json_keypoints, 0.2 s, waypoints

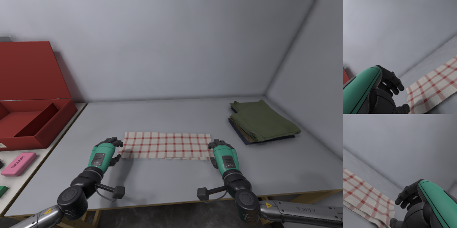R 464 -166 55, 64 1 -77, 77 1 64, 28, tips 15 25 124, 21 68 126, 4 68 125, -13 69 122, -28 71 109. L 472 215 59, 65 -4 -76, -76 4 -65, 28, tips 15 -26 124, 20 -68 125, 4 -68 125, -12 -69 122, -27 -71 109. Base. Head 0 30. Camera 162 0 511, 77 0 -64, 0 -100 0
{"right": {"points": [387.6, -166.7, 147.4, 445.8, -165.9, 39.7, 482.9, -165.2, 70.6], "thumb": [15.5, 24.7, 124.3], "index": [21.1, 67.9, 125.6], "middle": [4.3, 68.1, 125.1], "ring": [-12.7, 69.0, 121.8], "little": [-27.7, 71.0, 109.5]}, "left": {"points": [393.7, 220.0, 150.1, 453.6, 216.2, 43.5, 489.6, 214.4, 74.4], "thumb": [14.9, -25.6, 124.0], "index": [20.3, -68.0, 124.8], "middle": [3.9, -68.2, 125.1], "ring": [-12.5, -68.7, 121.7], "little": [-27.1, -70.9, 109.5]}, "base": [0.0, 0.0, 0.000], "head": [0.002, 0.525]}

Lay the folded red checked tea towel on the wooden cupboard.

{"right": {"points": [388.2, -175.1, 169.5, 440.4, -171.4, 58.8, 479.1, -168.7, 87.8], "thumb": [15.4, 24.9, 124.3], "index": [21.1, 68.1, 125.7], "middle": [4.3, 68.7, 125.7], "ring": [-12.9, 68.6, 121.9], "little": [-27.4, 70.3, 109.4]}, "left": {"points": [389.6, 227.7, 171.7, 444.5, 221.8, 62.5, 481.7, 217.8, 91.8], "thumb": [14.3, -25.1, 124.0], "index": [20.3, -68.1, 124.8], "middle": [3.9, -67.8, 125.1], "ring": [-12.4, -68.1, 121.7], "little": [-27.1, -71.1, 109.5]}, "base": [0.2, 0.1, 0.000], "head": [0.000, 0.522]}
